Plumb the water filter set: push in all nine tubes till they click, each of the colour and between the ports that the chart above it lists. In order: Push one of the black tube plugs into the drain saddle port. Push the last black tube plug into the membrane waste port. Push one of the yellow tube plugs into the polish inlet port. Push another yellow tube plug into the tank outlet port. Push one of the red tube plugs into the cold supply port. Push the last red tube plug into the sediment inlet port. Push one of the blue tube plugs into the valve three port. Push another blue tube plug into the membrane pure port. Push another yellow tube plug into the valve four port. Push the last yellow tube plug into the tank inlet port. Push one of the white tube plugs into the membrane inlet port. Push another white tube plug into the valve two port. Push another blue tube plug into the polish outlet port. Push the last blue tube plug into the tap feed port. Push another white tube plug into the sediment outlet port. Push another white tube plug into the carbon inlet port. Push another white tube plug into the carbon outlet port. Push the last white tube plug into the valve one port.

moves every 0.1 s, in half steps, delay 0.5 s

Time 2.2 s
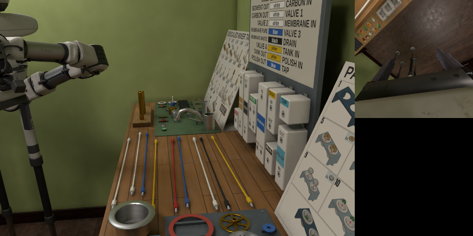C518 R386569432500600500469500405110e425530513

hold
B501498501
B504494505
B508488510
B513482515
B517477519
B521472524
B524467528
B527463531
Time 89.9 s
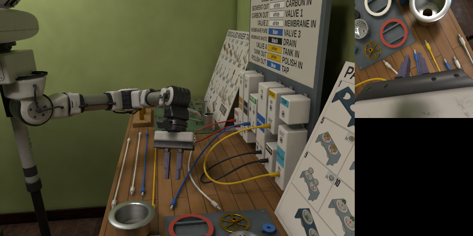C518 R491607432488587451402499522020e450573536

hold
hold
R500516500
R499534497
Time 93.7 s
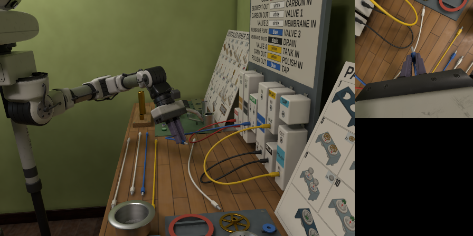C518 R502596475536587466433499425011e421564560

R618530511501452498500e578504430
R601524506501468498500e565506436
R578522504e548508450
R549512502501496498500
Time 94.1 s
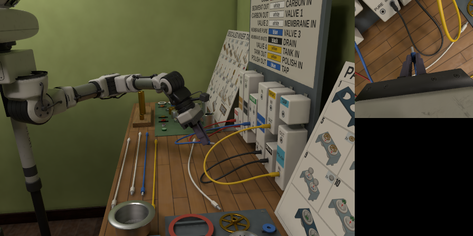C518 R524601482547587485471499404011e432561554

R524506499
R508502497
hold
hold
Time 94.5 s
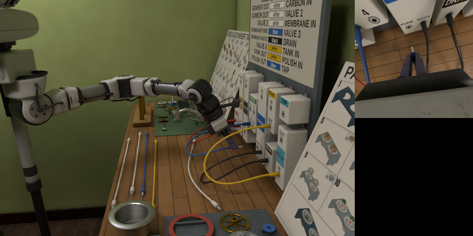C518 R547608485549587502504499400011e447561541

R500500500
hold
hold
R506496496
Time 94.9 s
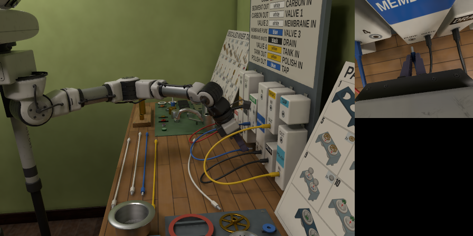C518 R554609485550587503506500400011e451562536

R513492494
R517492494
R517496496
R520498499
R521500502
R514500502
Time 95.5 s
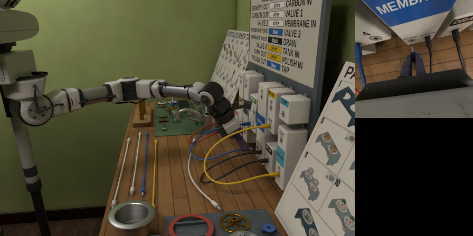C518 R555609485550587503506500400011e451562536

hold
hold
hold
R511500500
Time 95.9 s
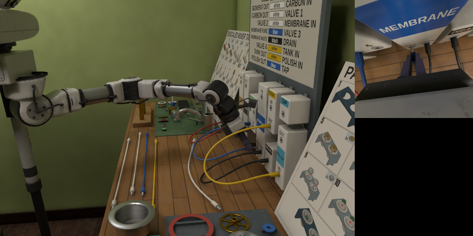C518 R558608484550587503506500400011e453562533

R517500500
R521500502
R525500502
hold
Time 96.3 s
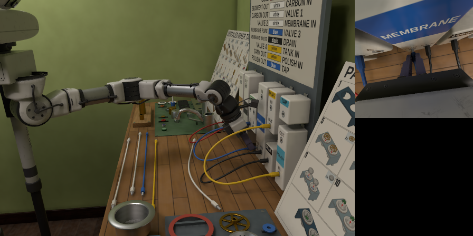C518 R559608484550587503506500400011e454562532

R517500500
hold
hold
R506500500
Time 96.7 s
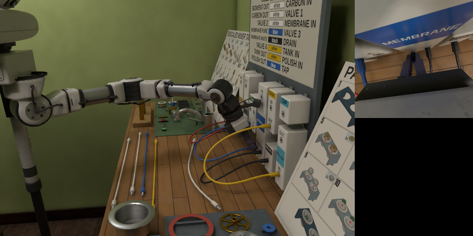C518 R561608484548588503506500400011e455562530

R497500501
R496500500
hold
hold
R500498500
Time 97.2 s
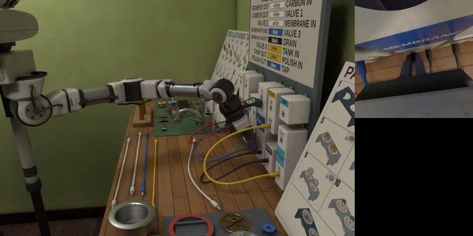C518 R562608484547588503506500400011e456562529

hold
hold
hold
R498500499500500500510
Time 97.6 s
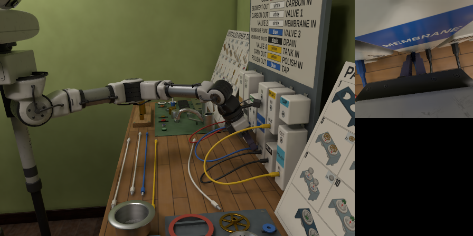C518 R561608484550587503506500400011e455563531

R498500499500500500509
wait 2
R499498502
R485490500
R464480498
R434470497500494500500
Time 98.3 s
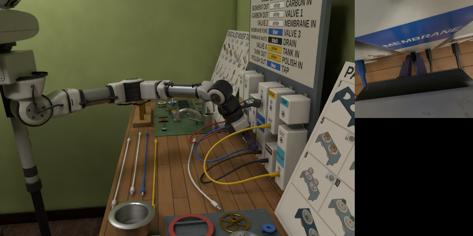C518 R561608484550587503506500400020e455563531

R409468495500486500500e462474547
R387474497500476500500
R374482501501466503500
R372490506499456502500e463484537
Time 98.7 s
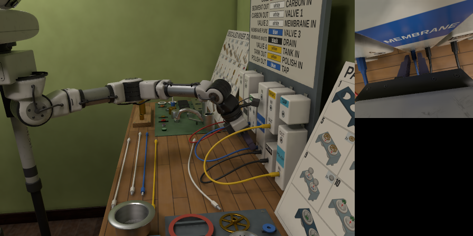C518 R559607484550587503506500400020e454562531

R373498511499450502500e468486530
R373504522499448502500e470490527
R373508531501446503500e467490528
R378506545501444503500e461464527
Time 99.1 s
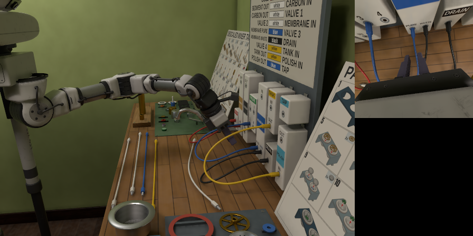C518 R540601484550586509518500402020e447559541

R383506558501442503500e450430527
R394502576499442502500e435410528
R402504588499442502500e425424530
R414504601499442502500e422458533
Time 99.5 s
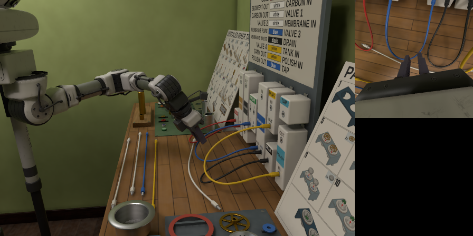C518 R514600487544586525550500413020e439556548

R428504609499444502500e421486535
R441502619499446502500e417498535
R452502623499448502500e418502532
R463510623501452503500e427506526
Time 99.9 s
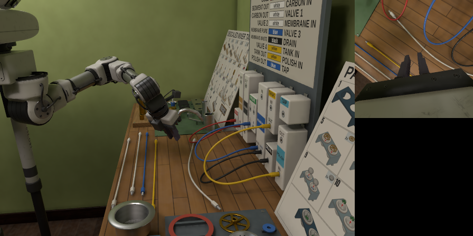C518 R491601500531586540580500439020e429544554

R473522619502458501500e440514521
R484536593502468501500e462520515
R490548561500478500500e481524510
R496542531
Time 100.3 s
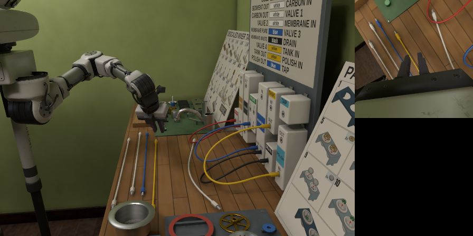C518 R477601523513587548597500474020e412539561

R500526511
R501508503
hold
R500500500
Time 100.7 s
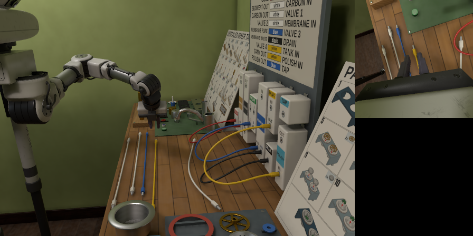C518 R472607544499587550600501501020e399542566

hold
hold
R499516502
R500534504
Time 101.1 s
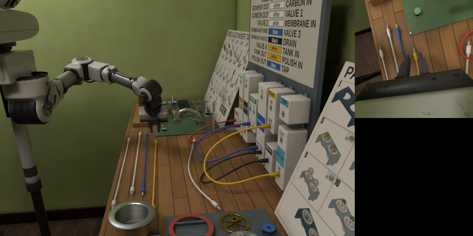C518 R472612547498587550600501503020e398545566

R500550504
R499556502
R499548502e506520502
R500534500
R500516500
hold
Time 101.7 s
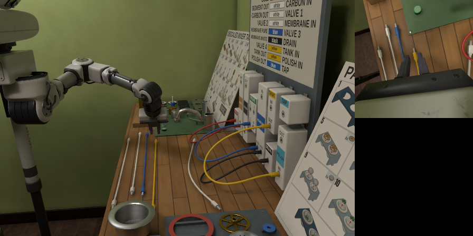C518 R472615547498587550600501503020e399547567

R500502500
R500502500500498500480
hold
hold
